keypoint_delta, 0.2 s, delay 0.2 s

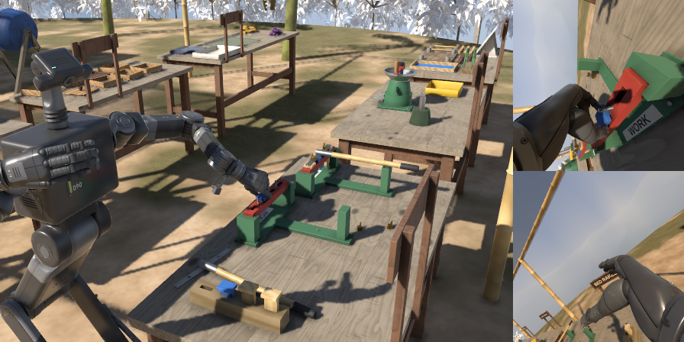R -374 360 935, 68 1 73, 70 -28 -65, 96, tips 15 -12 123, 21 106 124, 4 106 125, -13 107 122, -28 104 102. L 4 814 1596, 27 78 56, -88 -3 46, 20, tips 15 -22 124, 15 -69 125, 6 -45 62, -10 -43 56, -22 -42 50. Base. Camera 945, -1 41 91, 100 2 0

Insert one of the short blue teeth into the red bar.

R500500500 L500506500496499502504500498t500502500i500499500m500500500r500500500l501501501
